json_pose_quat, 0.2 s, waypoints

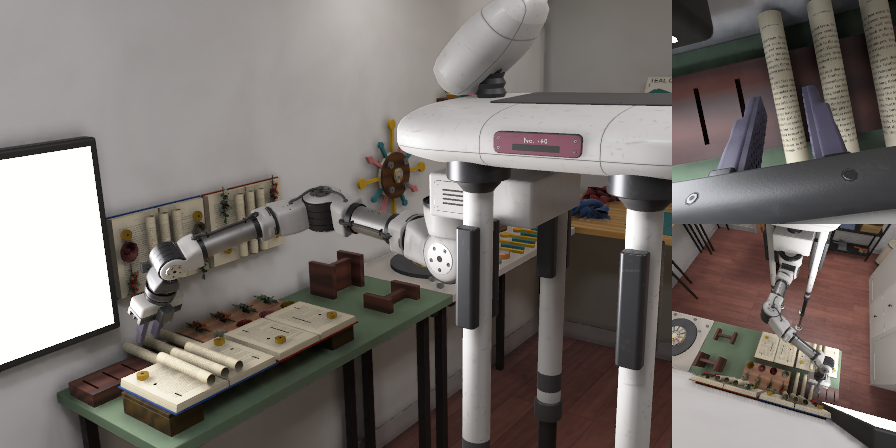R 878 297 96, 50 0 -87, 0 -100 0, 30. Base. Camera -456 1153 723, 64 -73 -25, -76 -65 -5
{"arm": {"position": [0.878, 0.297, 0.096], "rotation": [0.001, 0.966, 0.000, 0.258], "gripper": 0.030}, "base": [0.000, 0.000, 0.000]}

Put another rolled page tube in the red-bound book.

{"arm": {"position": [0.886, 0.299, 0.068], "rotation": [0.000, 0.966, 0.000, 0.260]}}
